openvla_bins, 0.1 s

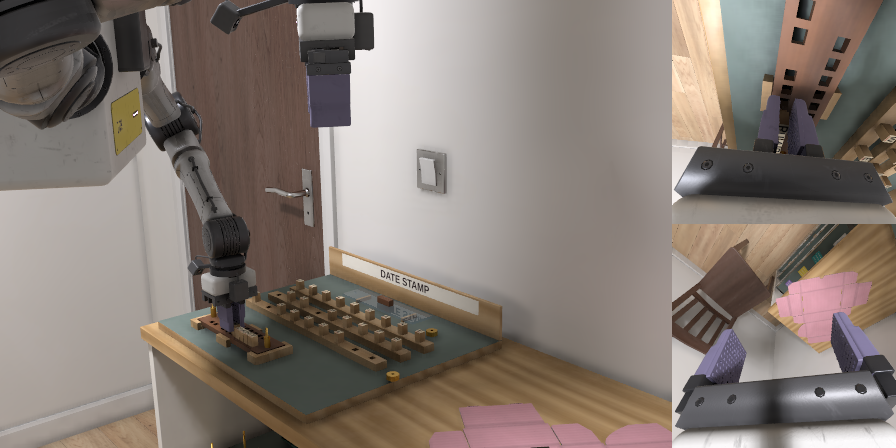R -8 -119 874, 4 96 26, -5 -26 96, 94. L -204 192 1671, 4 96 26, 80 -19 57, 13. Base. Camera 1513, -4 -96 -26

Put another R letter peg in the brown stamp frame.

128 128 128 128 128 128 255 128 128 128 128 128 128 0 128 128 128
